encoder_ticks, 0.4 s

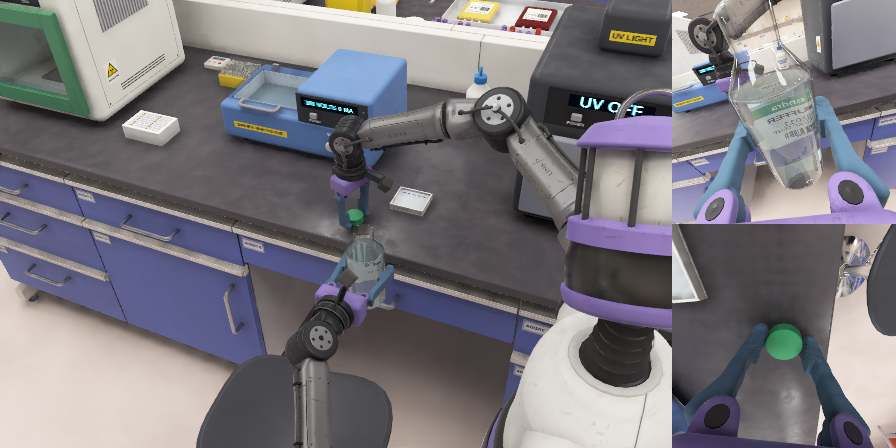R joints -67 138 39 61 -57 71 -155, 593 -463 28, 0 -1 -100, 34 94 -1, 40. L joints 51 0 -60 80 103 -35 125, 461 -237 116, -3 -100 -5, -100 3 0, 70. Torso joints 110. Camera 95 542 964, 36 -67 -65, -90 -43 -6
1290,3616,2493,2743,1401,2854,286,40,2631,2045,1369,2963,3223,1652,3470,70,110

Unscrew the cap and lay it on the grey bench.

1291,3634,2446,2741,1442,2820,272,27,2633,2046,1369,2963,3223,1652,3472,66,109
